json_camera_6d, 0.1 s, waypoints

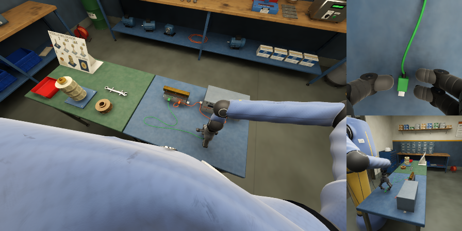R 230 166 854, 1 46 89, 21 -87 44, 32, tips 0 -28 159, 15 27 160, -15 27 160. Base. Camera 864, 0 -45 -89
{"arm": {"position": [0.230, 0.166, 0.854], "rotation": [-0.978, -0.183, 0.102, 0.210, -0.871, 0.444], "gripper": 0.032, "thumb": [0.000, -0.028, 0.159], "index": [0.015, 0.027, 0.160], "middle": [-0.015, 0.027, 0.160]}, "base": [0.000, 0.000, 0.000]}

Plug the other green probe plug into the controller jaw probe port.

{"arm": {"position": [0.232, 0.175, 0.870], "rotation": [-0.977, -0.186, 0.101, 0.212, -0.870, 0.445], "gripper": 0.032, "thumb": [0.000, -0.029, 0.159], "index": [0.015, 0.027, 0.160], "middle": [-0.015, 0.027, 0.160]}, "base": [0.000, 0.000, -0.001]}
